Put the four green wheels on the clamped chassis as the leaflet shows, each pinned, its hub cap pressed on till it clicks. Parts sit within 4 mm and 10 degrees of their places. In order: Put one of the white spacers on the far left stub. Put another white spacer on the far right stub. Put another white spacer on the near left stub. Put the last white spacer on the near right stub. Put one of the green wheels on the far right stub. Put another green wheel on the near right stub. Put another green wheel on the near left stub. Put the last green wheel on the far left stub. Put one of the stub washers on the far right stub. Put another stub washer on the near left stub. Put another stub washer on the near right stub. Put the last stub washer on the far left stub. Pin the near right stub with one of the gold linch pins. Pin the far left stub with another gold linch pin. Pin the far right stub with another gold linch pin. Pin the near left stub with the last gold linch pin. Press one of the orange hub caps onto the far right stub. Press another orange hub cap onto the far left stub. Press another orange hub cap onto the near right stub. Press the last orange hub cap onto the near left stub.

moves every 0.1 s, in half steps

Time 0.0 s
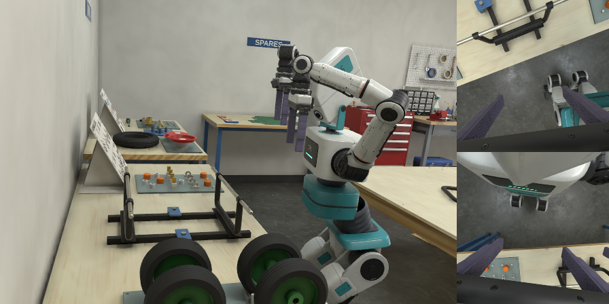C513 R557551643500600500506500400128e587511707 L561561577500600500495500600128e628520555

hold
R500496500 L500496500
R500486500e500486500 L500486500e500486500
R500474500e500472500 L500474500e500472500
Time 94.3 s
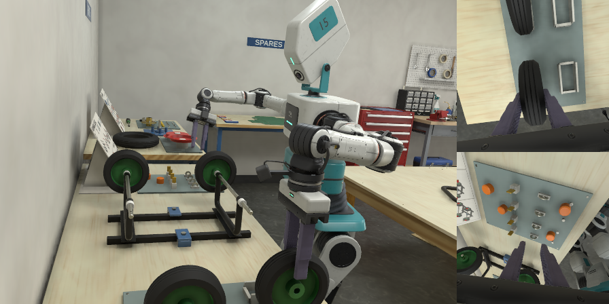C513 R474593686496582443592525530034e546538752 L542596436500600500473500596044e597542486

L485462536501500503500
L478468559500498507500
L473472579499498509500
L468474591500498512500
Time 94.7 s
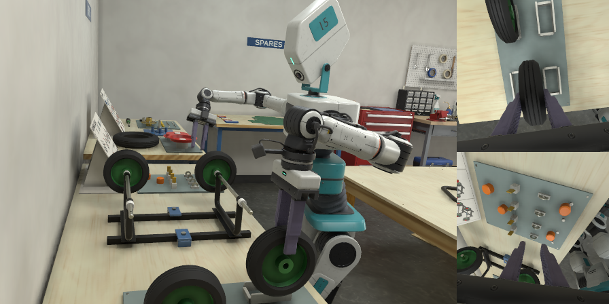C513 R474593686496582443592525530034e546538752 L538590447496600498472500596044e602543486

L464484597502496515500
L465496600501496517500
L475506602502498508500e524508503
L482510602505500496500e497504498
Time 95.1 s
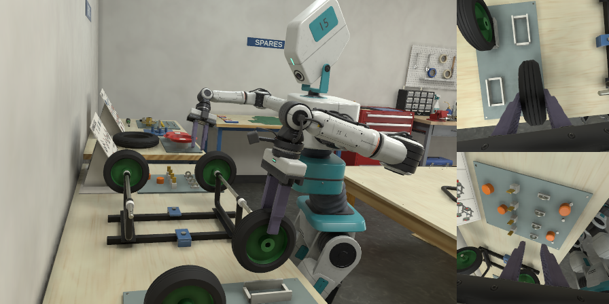C513 R474593686496582443592525530034e546539752 L531590472487599498469498595044e610544488

L487502598507502481500e460496489
L488490596506506471500e430492488
L489486587504506474500
L487488574503504480500
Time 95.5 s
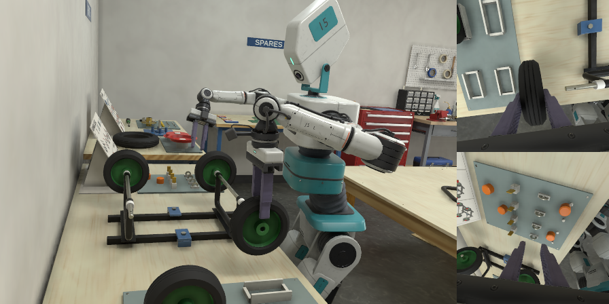C513 R474593686496582443592525530034e546538752 L528588491506600501472500596044e598542486

L489492557
L490496539502500497500
L496496518
hold
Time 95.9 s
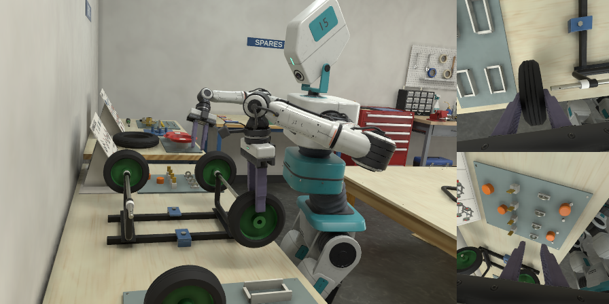C513 R474593686496582443592525530034e546538752 L526588498509600502472501596044e592542485

L499498502
hold
L501498503
L497498512
L493498524
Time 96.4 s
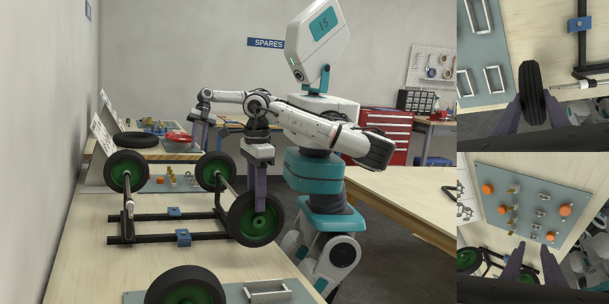C513 R474593686496582443592525530034e546538752 L526588499509600502472500596044e591542485

L492498525
L493498524
L496496521
L495496523
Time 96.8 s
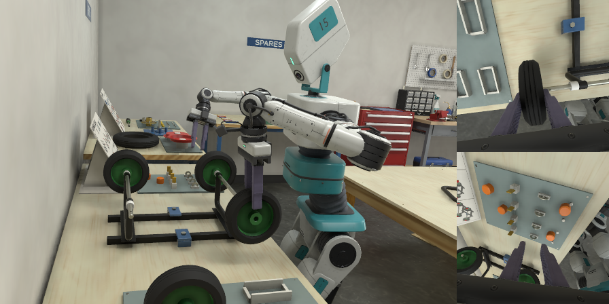C513 R474593686496582443592525530034e547538752 L525588504509600502473501596044e589542485

L490498531
L487498544
L485498552
L487498553
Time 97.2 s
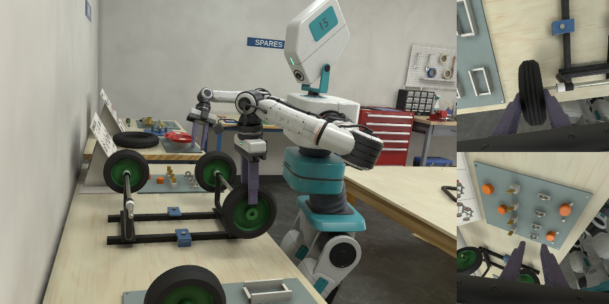C513 R474593686496582443592525530034e547538752 L523588512509600502473501596044e584542486

L488498542
L492496528e484494504
L495496520e490494501
L496496518e489494503
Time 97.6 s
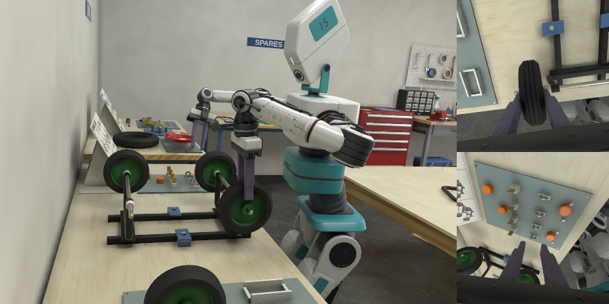C513 R474593686496582443592525530034e546538752 L520588521509600502473501596044e579541486

hold
L499498506
hold
hold
L499500506502500501526
